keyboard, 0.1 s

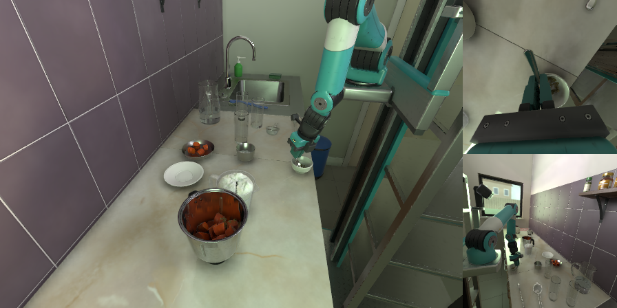R 248 497 729, -15 95 27, 91 2 42, 5. Camera 568, 0 57 82, 100 1 0

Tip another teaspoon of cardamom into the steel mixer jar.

> a1 k1 q4 x5
